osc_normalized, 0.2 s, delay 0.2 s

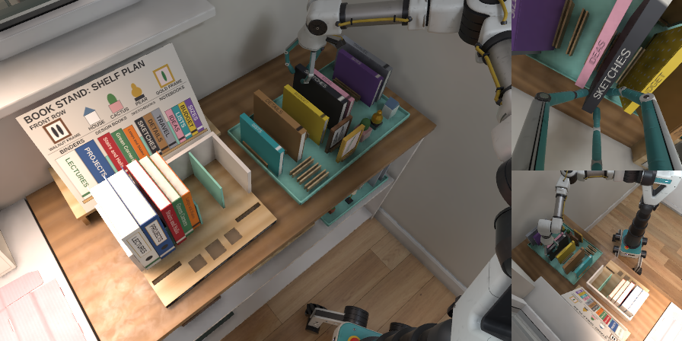R 516 -679 139, 13 -9 -99, 50 87 -1, 39, tips 0 -26 199, 22 13 199, -22 13 200. Base. Camera 350 214 1007, 18 -49 -85, -94 -34 0

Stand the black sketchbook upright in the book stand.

[0.000, 0.000, 0.000, 0.000, 0.000, 0.000, 1.00, 0.000, 0.124, -0.048, -0.168, -0.099, -0.068, 0.170, -0.098, -0.068, 0.000, 0.000, 0.000]
